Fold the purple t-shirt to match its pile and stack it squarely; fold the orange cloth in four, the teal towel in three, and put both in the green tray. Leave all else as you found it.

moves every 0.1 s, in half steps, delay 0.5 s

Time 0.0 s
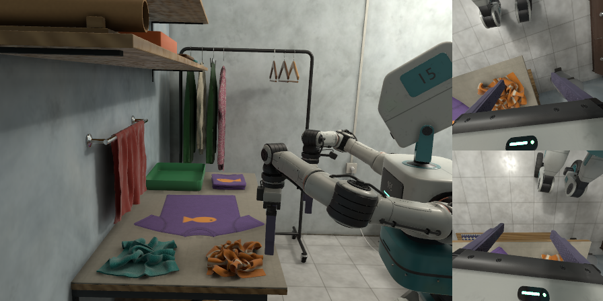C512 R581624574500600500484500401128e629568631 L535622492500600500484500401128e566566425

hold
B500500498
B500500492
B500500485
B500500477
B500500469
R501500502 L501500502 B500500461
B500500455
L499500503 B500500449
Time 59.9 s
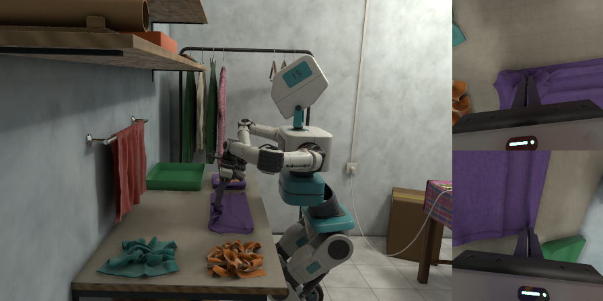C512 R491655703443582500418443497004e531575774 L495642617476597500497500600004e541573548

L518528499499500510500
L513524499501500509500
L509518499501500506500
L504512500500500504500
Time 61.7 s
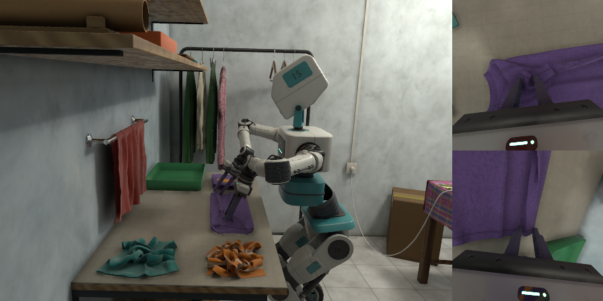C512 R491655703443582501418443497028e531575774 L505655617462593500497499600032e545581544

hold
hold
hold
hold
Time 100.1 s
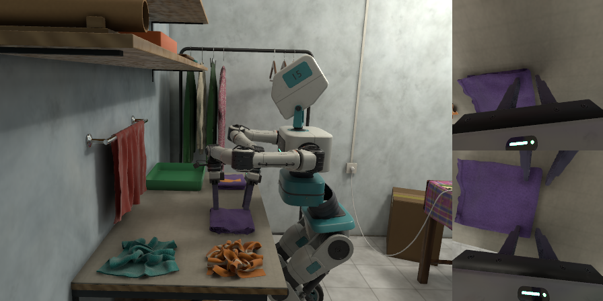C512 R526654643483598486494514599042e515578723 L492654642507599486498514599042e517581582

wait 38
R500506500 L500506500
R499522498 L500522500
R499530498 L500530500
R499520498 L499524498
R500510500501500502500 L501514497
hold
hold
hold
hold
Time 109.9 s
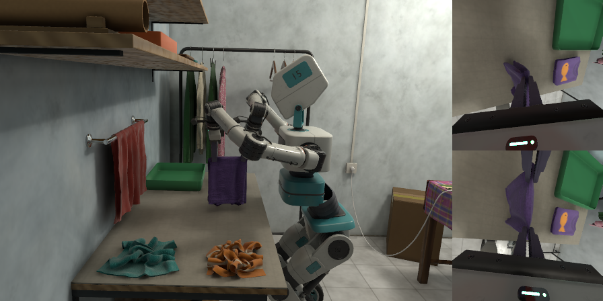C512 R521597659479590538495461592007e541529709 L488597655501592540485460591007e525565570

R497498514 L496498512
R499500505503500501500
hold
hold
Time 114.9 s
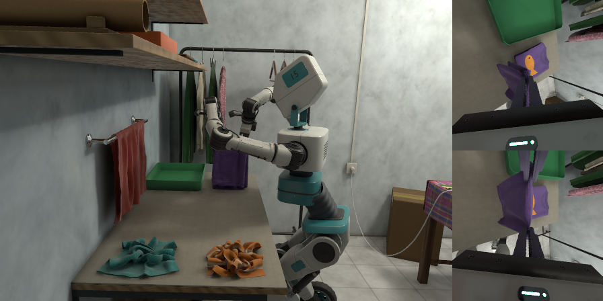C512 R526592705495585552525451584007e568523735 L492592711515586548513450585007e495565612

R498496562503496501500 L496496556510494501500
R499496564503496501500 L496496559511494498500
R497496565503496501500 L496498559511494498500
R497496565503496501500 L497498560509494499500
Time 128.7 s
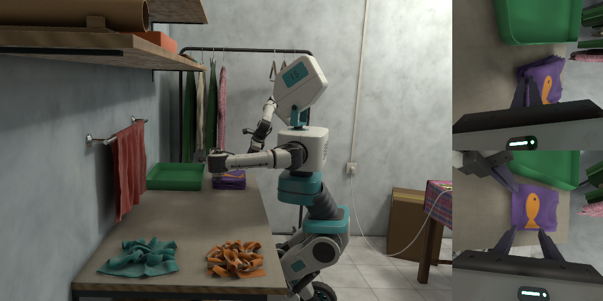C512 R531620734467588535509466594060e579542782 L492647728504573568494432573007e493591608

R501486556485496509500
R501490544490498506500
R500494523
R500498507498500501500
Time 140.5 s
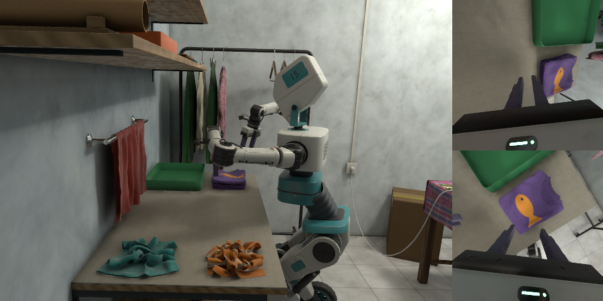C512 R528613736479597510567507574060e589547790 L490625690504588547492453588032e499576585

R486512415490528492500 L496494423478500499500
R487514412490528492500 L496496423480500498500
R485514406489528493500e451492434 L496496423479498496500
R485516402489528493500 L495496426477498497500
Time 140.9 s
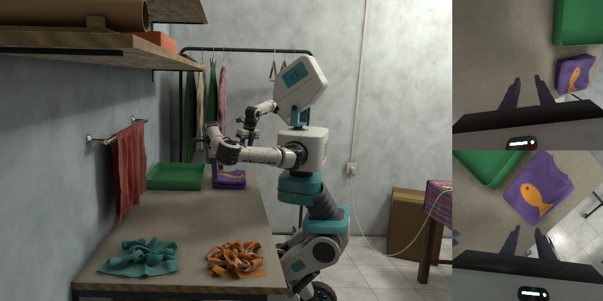C512 R525616719488599506583507555040e574542778 L488623670506595532490468594039e504573577

R484516400489528493500 L497496429478500499500
R486516399489528493500 L495498430481500500500
R489512411491524493500 L497500441483500499500
R489510432492516495500 L497500455487498498500
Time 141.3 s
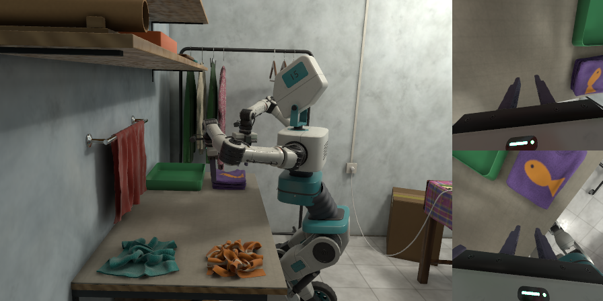C512 R523618700495600500593504535040e563540764 L488622653507598517490483598039e507571572

R492506460495510499500 L499500475493500500500
R498502485 L499500491
hold
hold
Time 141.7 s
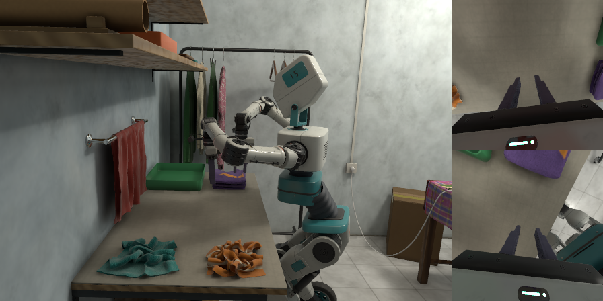C512 R520622679501600494599500515040e553542749 L487622639508600503489497599039e509571569

L500500500
R500500500
B499500500
B492500496
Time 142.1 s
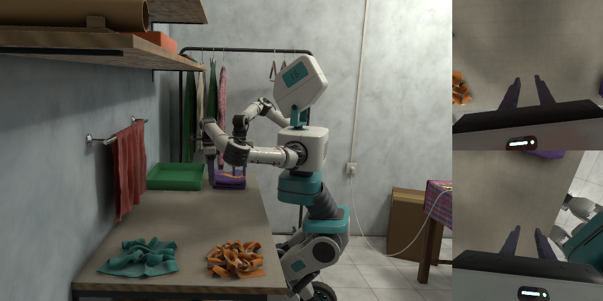C512 R519622674501600492599500511040e552542745 L486622635508600500489501599039e510571568

B480500489
B467501481
B456501474
B447501470
L501500502 B440502467
B437502465
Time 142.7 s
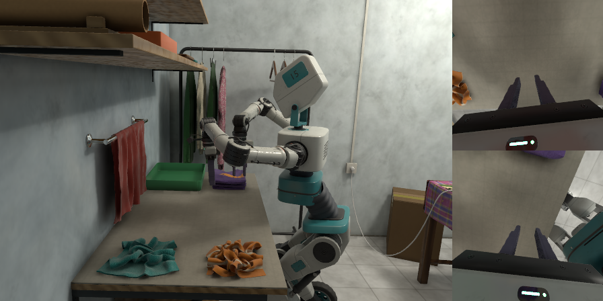C512 R520623674501600492599500510040e556542745 L488622636508600500490501600039e512571568

R500500500 B438502464
B442502466
B448502470
B457501475
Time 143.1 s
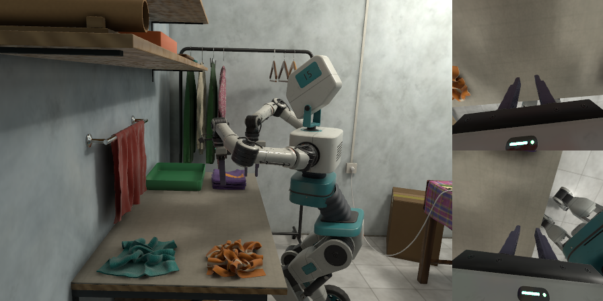C512 R540623672500600492600500502040e583542739 L504622637508600499498501600039e524571567

B468501481
L499500498 B480500488
hold
hold
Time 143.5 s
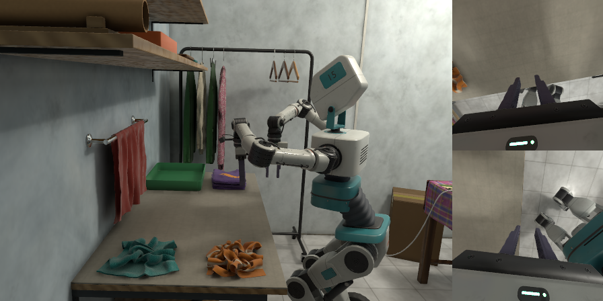C512 R565622668499600492600500492040e614542731 L526622637508600499509501600039e538571566

hold
R499500498
hold
hold
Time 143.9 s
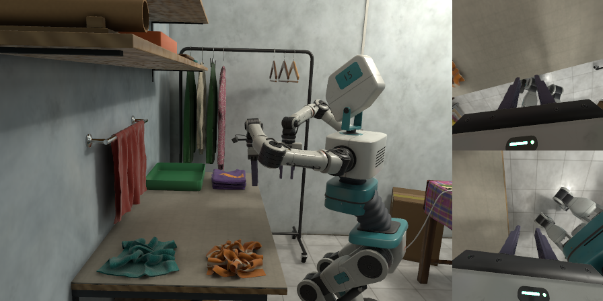C512 R577622665499600492599500487040e626542726 L537622635508600498514501599039e543571564

hold
B500500503
B500500509
B500500519
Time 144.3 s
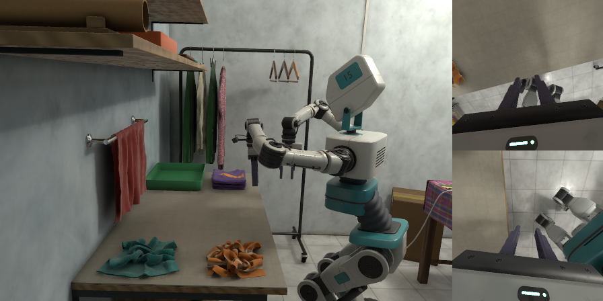C512 R576622665499600492599500487040e625542727 L536622636508600498514501599039e543571564

B500500529
L501500497 B500500538
R499500498 B500500546
B500500554
B500500561
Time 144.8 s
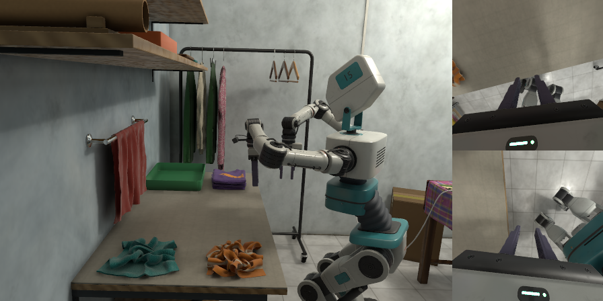C512 R576623664499600492599500489040e623542726 L536622633508600498512501599039e545571561

L499500498 B500500567
B500500572
B500500576
B500500578
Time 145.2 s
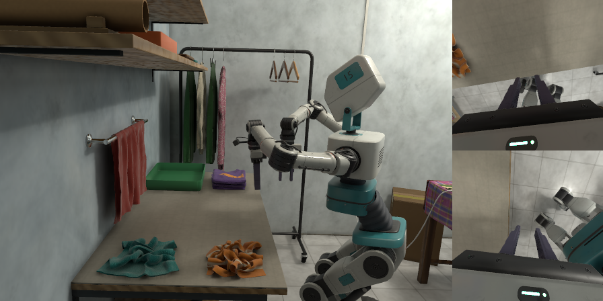C512 R573622653500600492600500501040e611543720 L538622618508600499499501600039e556571546

B500500580
B500500581
B500500581
B500500579
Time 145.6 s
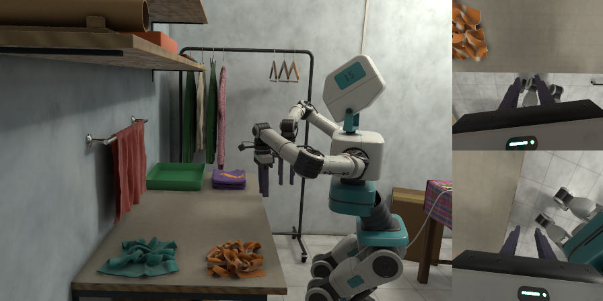C512 R572622635502600492598500522040e595543708 L544622593508600501479500598039e578571527

B500500576
B500500571
B500500566
B500500561
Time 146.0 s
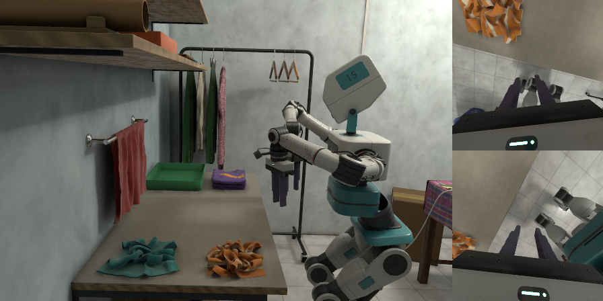C512 R574622617504600493591500542040e583543695 L556622570507600503458500591039e600571514

B500500554
B500500546
B500500537
L498500501 B500500529
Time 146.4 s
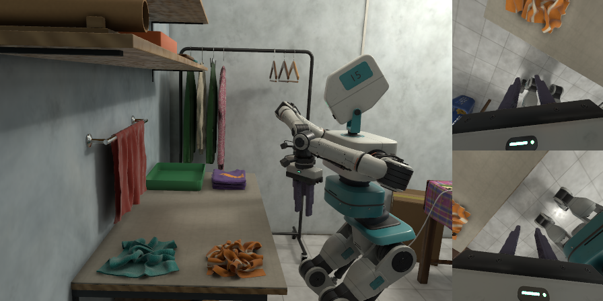C512 R582622596505600494577500564040e570543672 L577622547506600505437500577039e637571503

B500500519
B500500510
R499500503 L498500501 B504500502
B513500499
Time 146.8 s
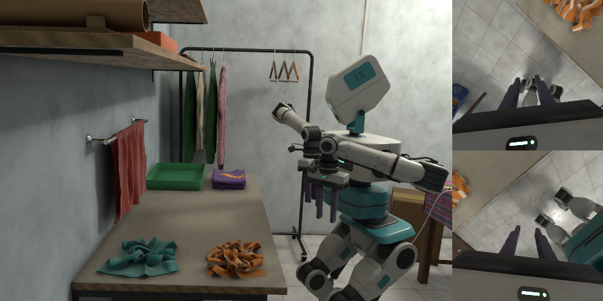C512 R589622586506600495567500574040e566542662 L590622536506600506426500568039e653571501

B526500499
B539500500
B549500501
B557500500
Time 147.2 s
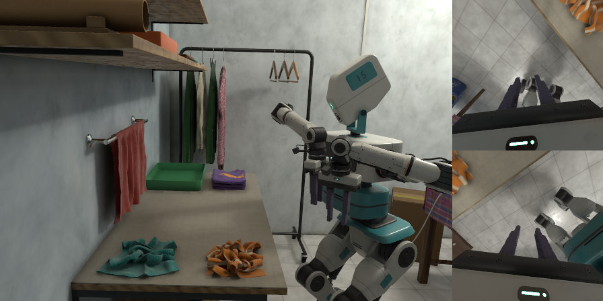C512 R592622582506600495563500578040e565542656 L597622532505600506422500563039e661571501

B562500500
B563500500
B561500500
B557500500
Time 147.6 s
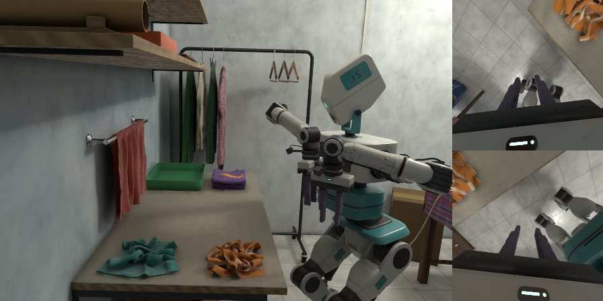C512 R583622578506600495563500578040e556542652 L587621528505600506422500563039e651571497

B551500500
B542500500
B530500500
B517500500
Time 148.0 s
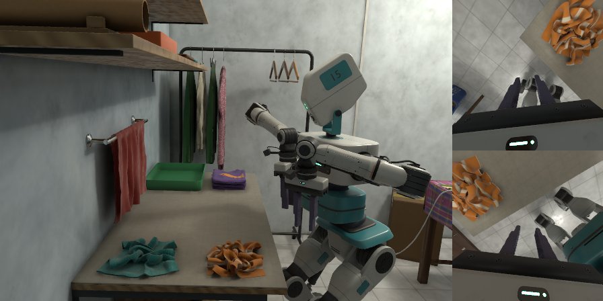C512 R556623566507600495563500578040e526542639 L560622517506600506422501563039e621571484

hold
hold
hold
hold
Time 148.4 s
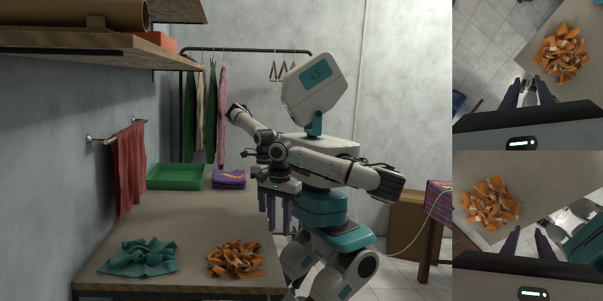C512 R536623558507600495563500578040e508542632 L540622508506600506422501563039e604571477

hold
hold
R502514503 L498516501500502500500
R504532507 L496534500500504500500
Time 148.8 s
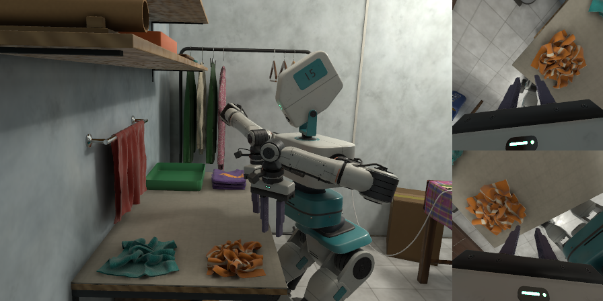C512 R534622557507600495563500578040e507542631 L539622507506600506422501563039e603571476

R505548509501502502500 L494550501498508501500
R508558509 L494560501499510503500
R508560509 L494562501499510503500
R507558508501500502500 L494560501498508501500
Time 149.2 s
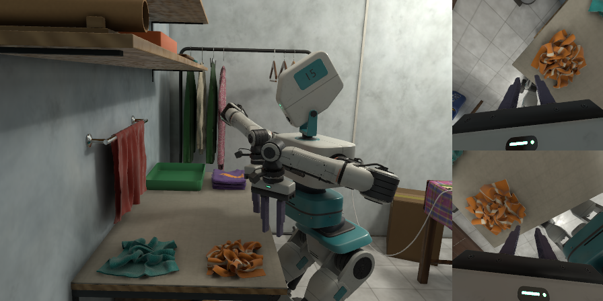C512 R534624557506600495563500578040e507543631 L538623508505600506423500563039e603572476

R504554507501502502500 L495556503498510501500
R504552507501502502500 L495554503499510503500
R502548503501502502500 L495550503499508503500
R501546502 L497546502498508501500
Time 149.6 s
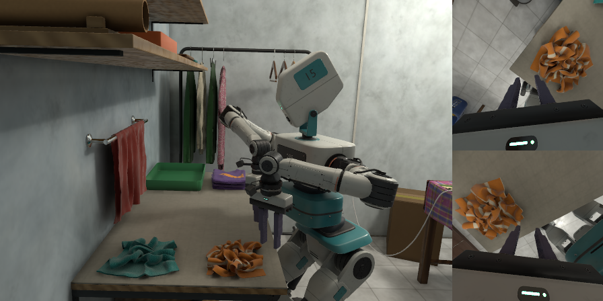C512 R536635559506600495563500577040e506546630 L537635508505600505427500568039e603576476

R500544500 L497542502
R499544498 L497540502
R498536497 L497534502501500502500e500502500
R495526496 L498526504e496502500
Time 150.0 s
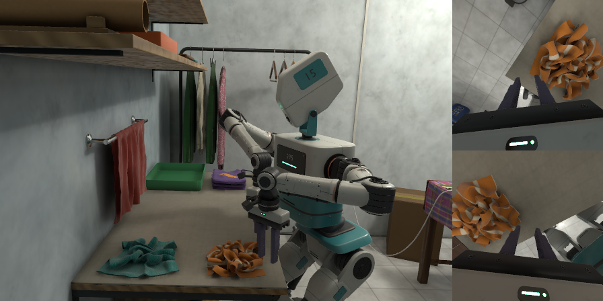C512 R537645561504600496564500577040e505548627 L536646508504600504431500573039e602579475

R492516491 L494512506
R489508486 L493508509
R487504487 L493504509
R489502490 L492502507
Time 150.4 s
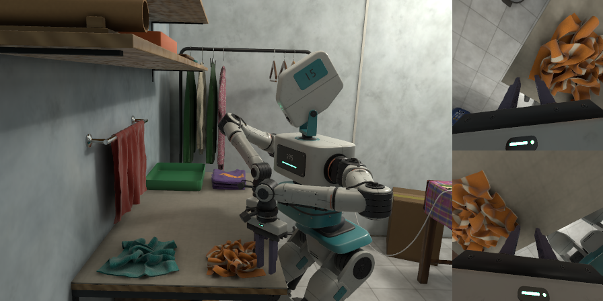C512 R536656560504600496564500576040e505554623 L535656509504600504433500575039e601582476

R494500494
hold
hold
hold
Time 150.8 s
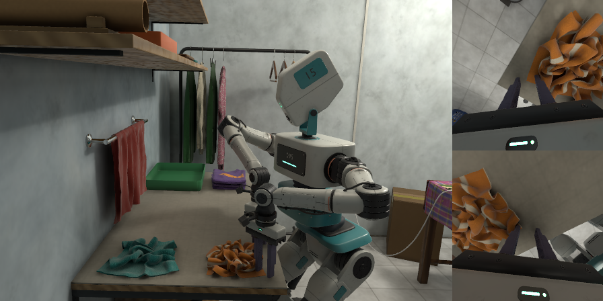C512 R534658558504600496565500576040e505556621 L534658510504600504433500575039e599583476

hold
L501500502
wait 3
R500502500
R500508500
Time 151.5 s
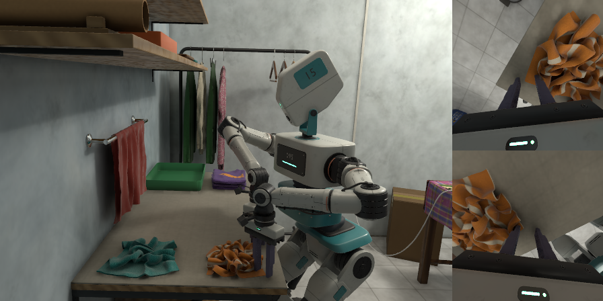C512 R534658557504600496564500576040e505556621 L533658511504600504433500575039e598583476

R500510500
R500508500
hold
R500506500
R500504500
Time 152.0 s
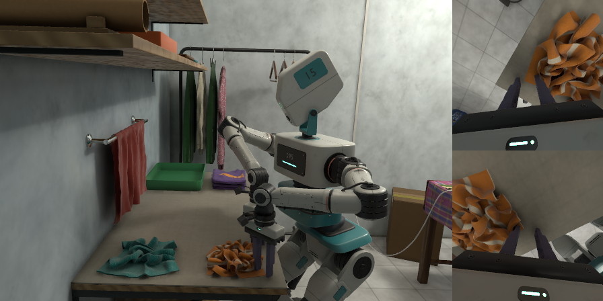C512 R534659557504600496565500576040e505556621 L533658511504600504433500575039e598583476

hold
R504502502
R509502511
R515502517
R517502520502500499500
R517504520
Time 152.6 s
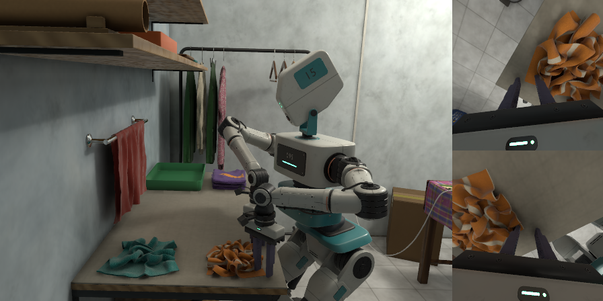C512 R534659557504600496565501576040e505556621 L533658511504600504433500575039e598583476

R516504518
R517504520
R517504520
R513504518
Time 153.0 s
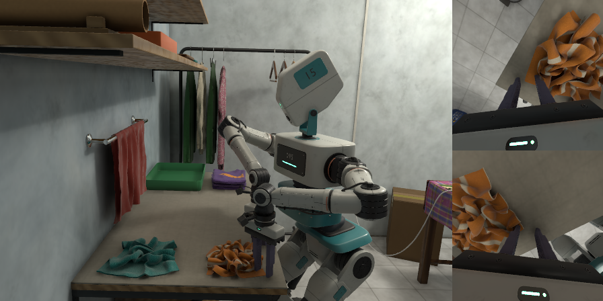C512 R535659559504600496565501576040e505555622 L533658511504600504433500575039e598583476

R508504509
hold
hold
R501494502
